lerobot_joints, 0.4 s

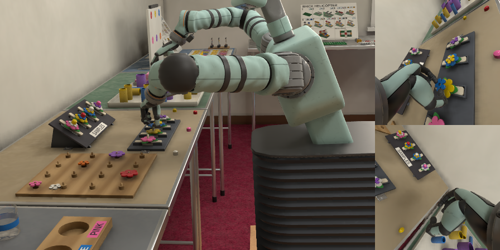R joints 117 98 -81 124 104 -74 68, 548 -266 152, 0 0 -100, 98 18 0, 17, tips 14 18 90, 14 60 91, 6 36 62. L joints 106 68 -83 123 80 -57 64, 535 74 37, 1 -3 -100, -74 67 -2, 9, tips 15 -24 90, 15 -53 91, 5 -38 53. Torso joints 81. Base. Camera 205 1478 453, 15 -95 -28, -99 -14 -4
{"right_j1.pos": 117.0, "right_j2.pos": 98.3, "right_j3.pos": -80.7, "right_j4.pos": 123.9, "right_j5.pos": 103.8, "right_j6.pos": -74.0, "right_j7.pos": 68.4, "right_grip.pos": 22, "right_thumb_x.pos": 13.8, "right_thumb_y.pos": 18.2, "right_thumb_z.pos": 90.2, "right_index_x.pos": 13.9, "right_index_y.pos": 60.5, "right_index_z.pos": 91.0, "right_middle_x.pos": 5.6, "right_middle_y.pos": 36.1, "right_middle_z.pos": 62.2, "left_j1.pos": 106.0, "left_j2.pos": 68.5, "left_j3.pos": -83.0, "left_j4.pos": 123.1, "left_j5.pos": 80.2, "left_j6.pos": -57.0, "left_j7.pos": 63.7, "left_grip.pos": 11, "left_thumb_x.pos": 14.7, "left_thumb_y.pos": -24.1, "left_thumb_z.pos": 90.3, "left_index_x.pos": 14.7, "left_index_y.pos": -53.2, "left_index_z.pos": 91.3, "left_middle_x.pos": 5.4, "left_middle_y.pos": -38.2, "left_middle_z.pos": 53.2, "t1.pos": 81.1, "forward.pos": 0.0, "left.pos": 0.0, "turn_left.pos": 0.0}

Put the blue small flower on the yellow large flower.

{"right_j1.pos": 117.0, "right_j2.pos": 98.3, "right_j3.pos": -80.8, "right_j4.pos": 123.9, "right_j5.pos": 103.8, "right_j6.pos": -74.0, "right_j7.pos": 68.4, "right_grip.pos": 21, "right_thumb_x.pos": 13.8, "right_thumb_y.pos": 18.2, "right_thumb_z.pos": 90.2, "right_index_x.pos": 13.8, "right_index_y.pos": 60.5, "right_index_z.pos": 91.0, "right_middle_x.pos": 5.6, "right_middle_y.pos": 36.3, "right_middle_z.pos": 61.7, "left_j1.pos": 104.7, "left_j2.pos": 67.9, "left_j3.pos": -83.3, "left_j4.pos": 122.9, "left_j5.pos": 78.0, "left_j6.pos": -56.6, "left_j7.pos": 64.3, "left_grip.pos": 13, "left_thumb_x.pos": 14.7, "left_thumb_y.pos": -23.0, "left_thumb_z.pos": 90.4, "left_index_x.pos": 14.8, "left_index_y.pos": -54.2, "left_index_z.pos": 91.3, "left_middle_x.pos": 5.4, "left_middle_y.pos": -37.9, "left_middle_z.pos": 53.9, "t1.pos": 81.1, "forward.pos": 0.0, "left.pos": 0.1, "turn_left.pos": 0.0}
